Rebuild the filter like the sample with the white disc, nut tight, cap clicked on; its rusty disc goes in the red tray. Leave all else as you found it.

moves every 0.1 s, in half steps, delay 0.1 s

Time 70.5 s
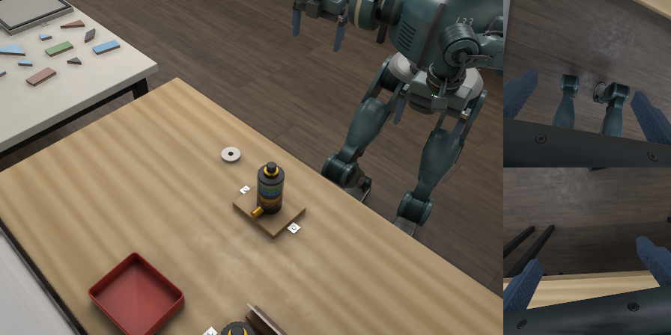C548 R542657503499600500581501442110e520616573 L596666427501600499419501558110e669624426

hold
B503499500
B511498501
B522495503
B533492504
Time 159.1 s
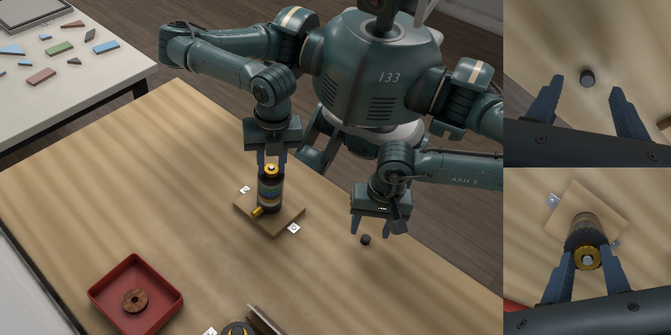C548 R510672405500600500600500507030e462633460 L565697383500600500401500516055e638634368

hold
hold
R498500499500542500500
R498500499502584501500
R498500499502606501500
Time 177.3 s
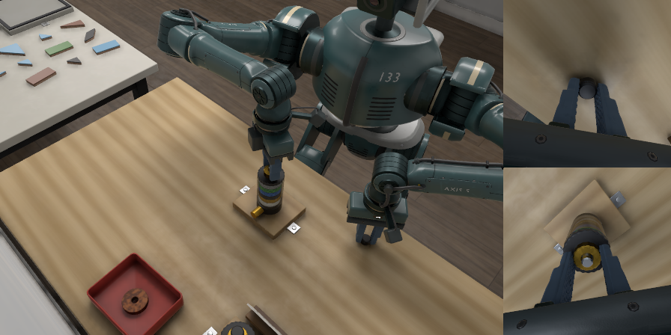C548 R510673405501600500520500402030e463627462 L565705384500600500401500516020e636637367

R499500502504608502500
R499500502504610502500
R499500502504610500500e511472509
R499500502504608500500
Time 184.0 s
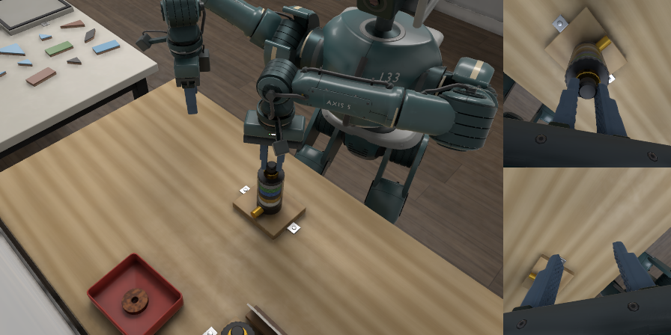C548 R468657442500600499491501600059e456619514 L513670404500600500401500515020e584618384

L501520498
L501526498
L501528498
hold
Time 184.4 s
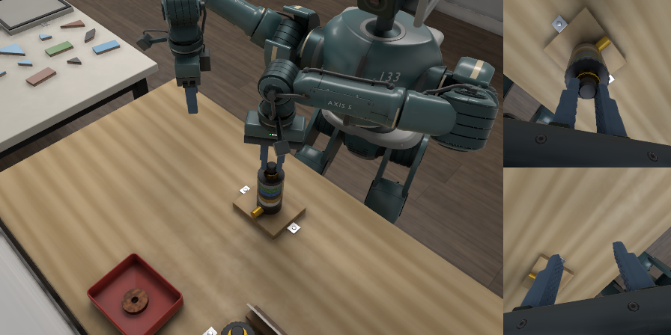C548 R468657442500600499491501600059e456619514 L513670404499600500401499515020e585618383

hold
L501518498
L501510498
L501502498
L501496498
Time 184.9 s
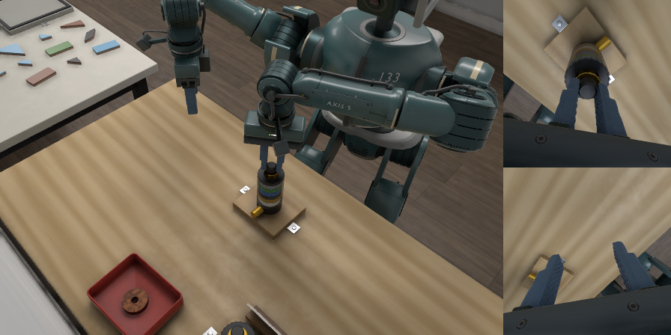C548 R468657442500600499491501600059e456620514 L513670404499600500401500515020e584618383

hold
hold
L500500500
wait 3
L500500500500500500510
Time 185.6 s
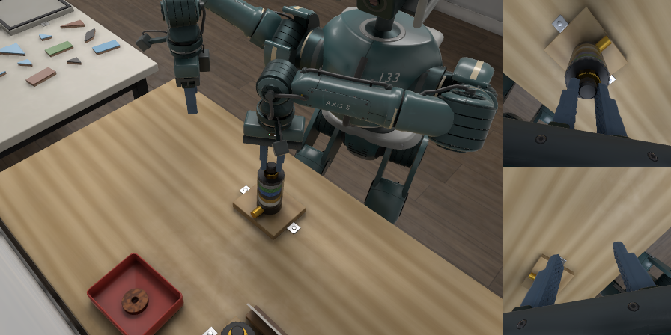C548 R468657442500600499491501600059e456619514 L513670404500600500401500515020e584618384

L500500500500500500508
hold
hold
L500498500
L501482498
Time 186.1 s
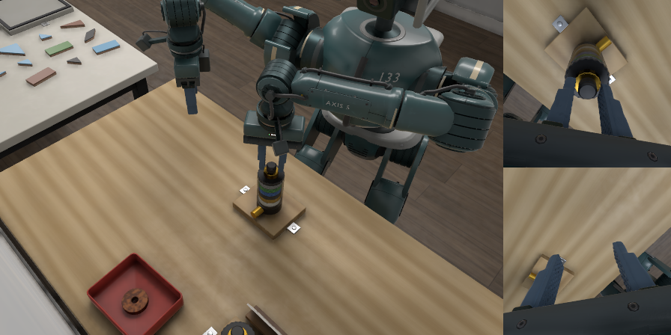C548 R468657442500600499491501600059e456619514 L513670404500600499401500515028e584618384

L503462497500500500532
L519442495
L542430492
L572442484
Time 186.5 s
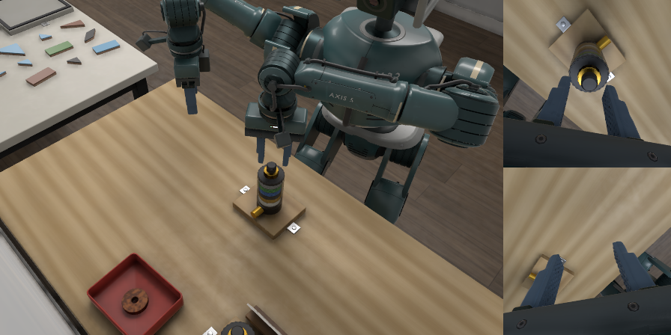C548 R468657442500600499491501600059e456619514 L514663404500600500401500515043e586615384

L593466480e587482474
L602482478e599490472
L604484479e599496476
L589486483e586502482
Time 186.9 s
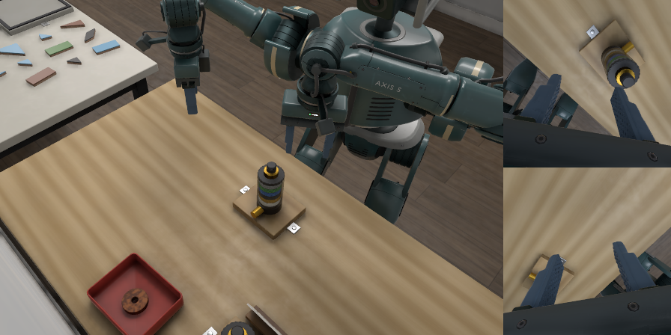C548 R468657442500600499491501600059e456620514 L532654400499600500401500515060e603612380

L568492487e563504489
L538496492
L514498497
hold
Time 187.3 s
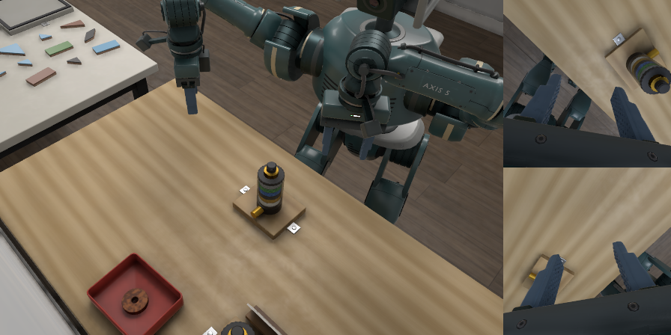C548 R468657442500600499491501600059e456620514 L547652397500600500401500515060e617612377

hold
hold
hold
hold
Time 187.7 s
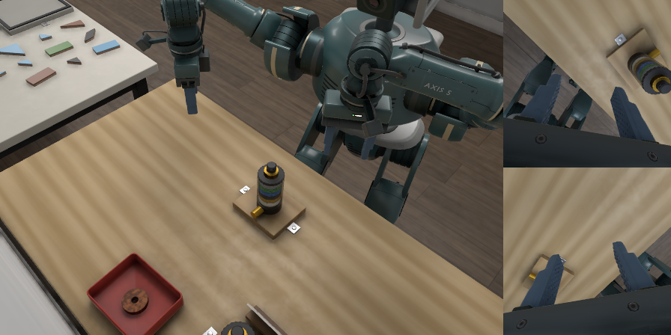C548 R468657442500600499491501600059e456620514 L547652397500600500401500515060e617612377

hold
hold
hold
hold
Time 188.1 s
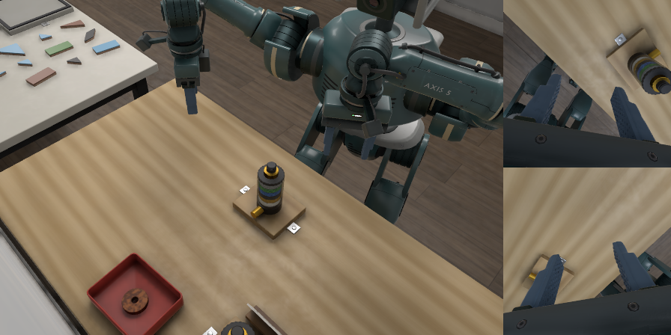C548 R468657442500600499491501600059e456620514 L547652397500600500401500515060e617612377

hold
hold
hold
hold
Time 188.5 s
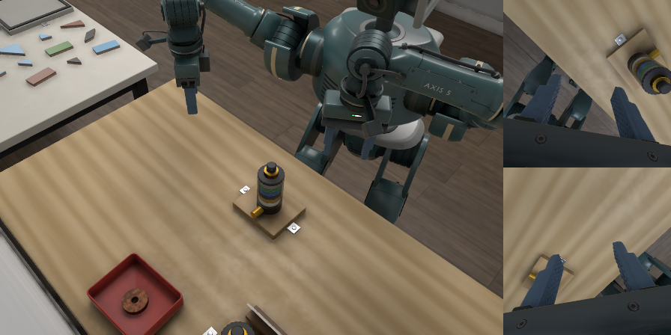C548 R468657442500600499491501600059e456620514 L547652397500600500401500515060e617612377

done
